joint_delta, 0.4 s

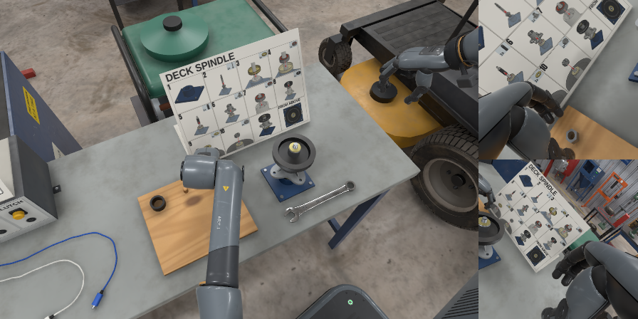R joints 31 107 -20 122 -87 57 -152, 479 -248 285, 1 0 -100, 98 18 1, 44, tips 17 17 123, 26 77 125, 6 77 125, -13 40 67. L joints 42 44 -45 86 55 -55 7, 675 167 50, -1 1 -100, -84 55 1, 48, tips 17 -17 124, 27 -81 124, 6 -82 124, -13 -40 67. Torso joints 728. Base. Camera 280 351 822, 43 -30 -85, -59 -81 -1

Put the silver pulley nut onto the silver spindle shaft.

R500499500500500500500499t500500500i500499500m500500500r500500500 L487490492502473514518485t500494500i499510500m500511500r500500500 B500500500
